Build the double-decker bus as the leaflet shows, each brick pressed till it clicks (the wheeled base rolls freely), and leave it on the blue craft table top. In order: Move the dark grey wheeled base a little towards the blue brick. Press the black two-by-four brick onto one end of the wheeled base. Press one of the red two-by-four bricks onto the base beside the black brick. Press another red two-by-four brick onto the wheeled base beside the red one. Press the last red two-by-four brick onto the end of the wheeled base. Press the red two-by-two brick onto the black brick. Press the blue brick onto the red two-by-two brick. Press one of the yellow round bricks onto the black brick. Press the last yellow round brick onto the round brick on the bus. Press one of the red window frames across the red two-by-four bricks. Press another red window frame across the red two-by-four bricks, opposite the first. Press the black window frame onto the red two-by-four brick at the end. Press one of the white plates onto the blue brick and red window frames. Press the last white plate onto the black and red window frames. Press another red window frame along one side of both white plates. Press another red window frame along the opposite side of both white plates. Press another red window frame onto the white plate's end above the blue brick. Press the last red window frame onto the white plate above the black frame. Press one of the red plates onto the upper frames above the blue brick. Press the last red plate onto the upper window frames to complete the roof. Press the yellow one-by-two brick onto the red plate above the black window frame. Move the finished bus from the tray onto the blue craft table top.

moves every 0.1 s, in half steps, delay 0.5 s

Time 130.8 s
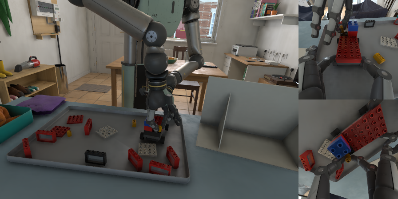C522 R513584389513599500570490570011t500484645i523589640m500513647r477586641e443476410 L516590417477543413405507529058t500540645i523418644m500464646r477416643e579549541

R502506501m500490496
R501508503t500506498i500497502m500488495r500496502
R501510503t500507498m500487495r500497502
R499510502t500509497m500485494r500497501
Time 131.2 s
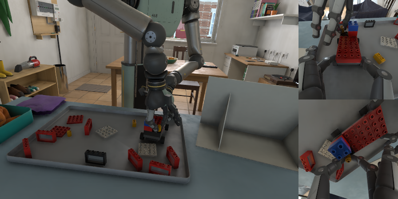C522 R513585388513599500570490570011t500484644i523592638m500513647r477585641e442476410 L515590417477543413405507529058t500540645i523418644m500464646r477416643e579549541

Rt500510497i500498501m500484494
Ri500498501
R499506502i500498501
R499504502i500497502
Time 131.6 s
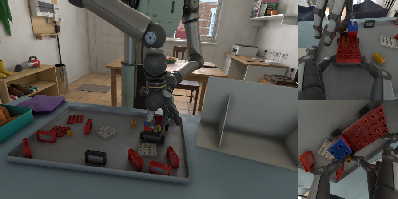C522 R513585388513599500570490570010t500484644i523589640m500512646r477580644e443477410 L515590417477543413405507529058t500540645i523418644m500464646r477416643e579549541

Ri500497502
hold
Rt500510496i500499500
hold
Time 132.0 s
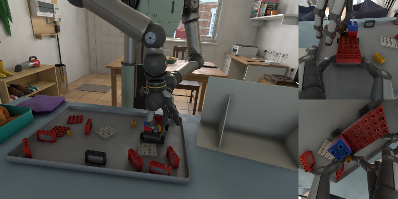C522 R513585388513599500570490570010t500485644i523587641m500512646r477578645e443477410 L515590417477543413405507529058t500540645i523418644m500464646r477416643e579549541

hold
R499498502i500498501
R499494502i500496502
R500494500505500503500
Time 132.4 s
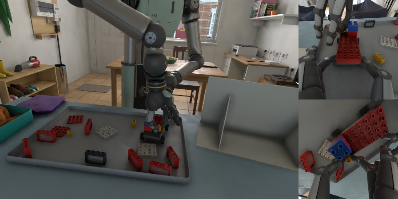C522 R513585388513599500570490570010t500485644i523584643m500513646r477578645e443477410 L515590417477543413405507529058t500540645i523418644m500464646r477416643e579549541

R503494499511500506500t500506498m500487495r500499501
R504494497511500506500t500504499m500492497r500501500
R503494499509500505500i500501499r500503499
R502496501i500502499r500504498
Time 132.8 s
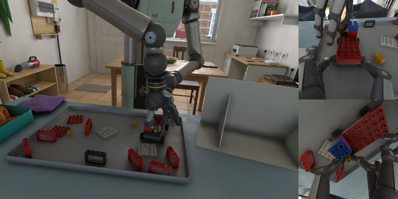C522 R513584388513599501571490570010t500485644i523582644m500513646r477578645e442477410 L515590417477543413405507529058t500540645i523418644m500464646r477416643e579549541

Ri500503498r500504498
R499498502500500500500
R501498503
hold
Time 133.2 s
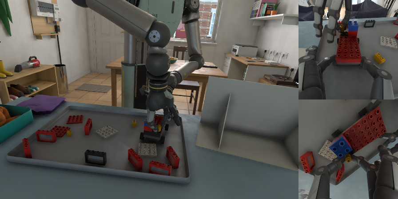C522 R513584388509599508571488570011t500484645i523580644m500513646r477579645e447476409 L515590417477543413405507529058t500540645i523418644m500464646r477416643e579549541

Ri500501499r500502499
hold
R503500504498500504500
R504500505496500507500
R504502502496500507500
R501502503
hold
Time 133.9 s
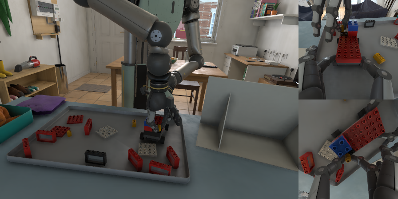C522 R513584388509599509571487569011t500484645i523583642m500513646r477583643e448476409 L515590417477543413405507529058t500540645i523418644m500464646r477416643e579549541

R498500504
hold
R500500500
hold
